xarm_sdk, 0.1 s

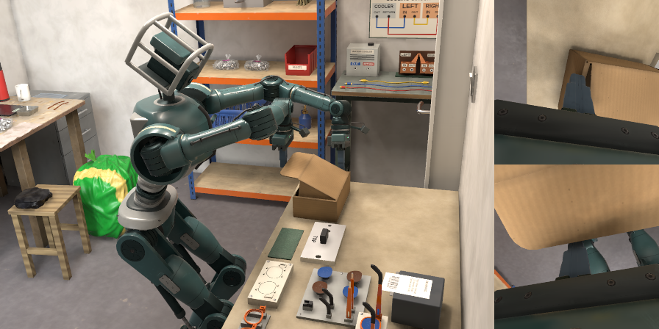R 379 104 123, -1 1 -100, -20 -98 -1, 0. L 579 151 86, 2 -34 -94, -19 -92 33, 0. Base. Camera 542 -1665 940, -15 90 -42, 99 14 -6
right.set_servo_cartesian([379.1, 103.6, 122.9, -179.6, 0.9, -11.8])
right.set_gripper_position(0)
left.set_servo_cartesian([579.4, 151.3, 86.0, 160.4, -5.0, -10.0])
left.set_gripper_position(0)
base.move(0.0, 0.0, 0.0)

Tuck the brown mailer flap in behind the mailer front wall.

right.set_servo_cartesian([395.8, 99.8, 138.9, -179.6, 3.4, -11.9])
right.set_gripper_position(26)
left.set_servo_cartesian([578.6, 150.0, 75.2, 160.9, -4.6, -10.1])
left.set_gripper_position(31)
base.move(0.1, 0.0, 0.0)
